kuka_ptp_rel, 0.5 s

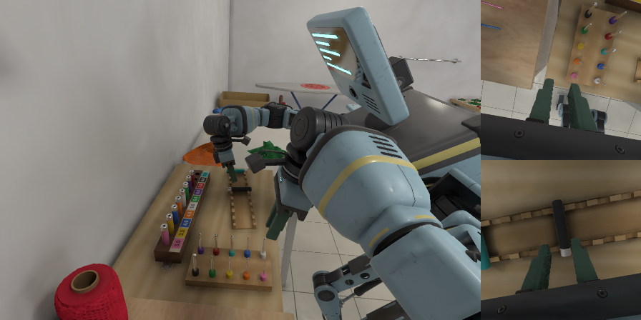R joints 120 34 -84 88 -79 106 45, 512 -187 74, -29 -3 -96, -20 98 2, 27. L joints 151 61 -87 132 -74 98 -108, 395 252 225, 26 1 -97, 1 -100 -1, 21. Torso joints 344. Base. Camera 441 647 567, 5 -89 -45, -100 -8 4

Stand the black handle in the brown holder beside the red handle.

R: PTP_REL {A1 0.53, A2 0.05, A3 -3.04, A4 1.13, A5 1.89, A6 -0.95, A7 2.75}
L: PTP_REL {A1 -0.17, A2 0.12, A3 -0.12, A4 0.10, A5 -0.17, A6 -0.13, A7 -0.05}
SET_torso({t1 1.2})
